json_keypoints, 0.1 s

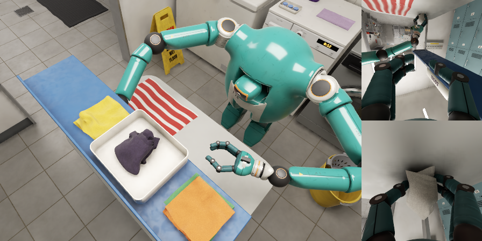R 674 -408 842, 34 -30 -89, 75 66 7, 47, tips 0 -33 146, 12 32 147, -12 31 146. L 497 85 1056, 35 -93 -9, 93 35 0, 30, tips 0 24 146, 12 -23 147, -12 -23 147. Base. Camera 845 239 1809, -41 -37 -83, -70 72 2
{"right": {"points": [633.2, -372.7, 948.9, 648.8, -430.5, 839.6, 699.4, -386.3, 844.2], "thumb": [0.0, -32.7, 145.6], "index": [11.5, 32.2, 146.9], "middle": [-11.5, 31.4, 146.4]}, "left": {"points": [454.9, 196.5, 1066.7, 520.5, 93.6, 1056.0, 474.1, 76.0, 1056.0], "thumb": [0.0, 24.0, 145.8], "index": [11.5, -22.9, 146.7], "middle": [-11.5, -22.7, 146.8]}, "base": [0.0, 0.0, 0.000]}

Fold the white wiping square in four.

{"right": {"points": [633.2, -372.6, 949.0, 652.2, -427.5, 840.0, 696.1, -389.0, 844.0], "thumb": [0.0, -27.7, 145.6], "index": [11.5, 26.7, 146.9], "middle": [-11.5, 26.4, 146.4]}, "left": {"points": [454.9, 196.6, 1066.8, 520.6, 93.7, 1056.1, 474.0, 76.0, 1056.0], "thumb": [0.0, 23.7, 145.7], "index": [11.5, -23.0, 146.6], "middle": [-11.5, -22.5, 146.8]}, "base": [0.2, -0.1, 0.000]}
